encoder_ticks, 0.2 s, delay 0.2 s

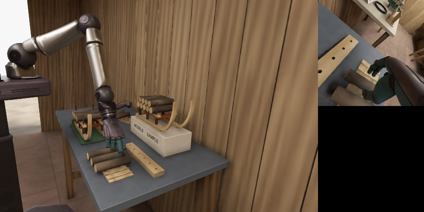R joints 48 65 -27 96 -146 -1 -163, 208 -506 77, 3 10 -99, -28 -95 -10, 41, tips 15 19 124, 24 75 125, 6 75 125, -10 40 66, -21 40 59. Torso joints 848. Base. Camera -265 -1095 465, 76 60 -24, 63 -77 4
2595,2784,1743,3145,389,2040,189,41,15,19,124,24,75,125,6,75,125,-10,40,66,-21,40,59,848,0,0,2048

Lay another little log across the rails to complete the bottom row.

2619,2857,1775,3103,395,2081,197,40,15,19,124,24,74,125,6,75,126,-10,40,67,-21,40,58,848,0,0,2048
